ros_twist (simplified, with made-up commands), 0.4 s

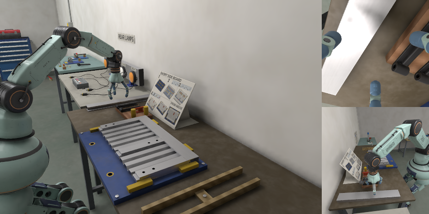R 565 133 856, -3 -3 -100, -27 -96 4, 98, tips 0 -57 147, 49 29 147, -49 29 146. Base. Camera -241 -1129 1347, 64 68 -37, 72 -69 -1

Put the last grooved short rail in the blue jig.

twist: {linear: {x: 0.098, y: 0.023, z: -0.022}, angular: {x: 0.06, y: -0.04, z: -0.06}}
gripper: {position: 0.098}
thumb: {thumb_x: 0.000, thumb_y: 0.000, thumb_z: 0.000}
index: {index_x: 0.000, index_y: 0.000, index_z: 0.000}
middle: {middle_x: 0.000, middle_y: 0.000, middle_z: 0.000}
cmd_vel: {linear: {x: 0.000, y: 0.000}, angular: {z: 0.000}}
